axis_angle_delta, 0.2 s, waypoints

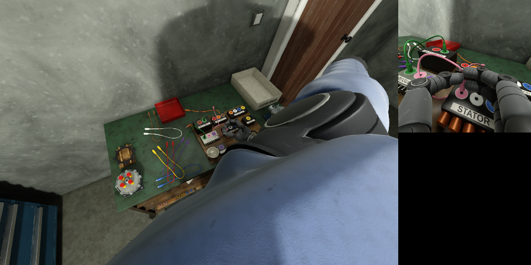R 440 -551 912, 96 7 -25, 9 -99 7, 0, tips 0 -13 160, 15 5 160, -15 10 161. Base. Head -39 58. Camera 105 -54 1743, 41 -33 -85, -63 -77 0

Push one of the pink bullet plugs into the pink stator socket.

position: -0.2 0.0 -0.3; rotation: 0.53 0.59 0.61 0.1; thumb: 0.0 0.9 -0.6; index: 0.0 -0.5 -0.3; middle: 0.0 -0.8 -0.4
base: 0.0 0.0 0.0
head: 0.1 0.0
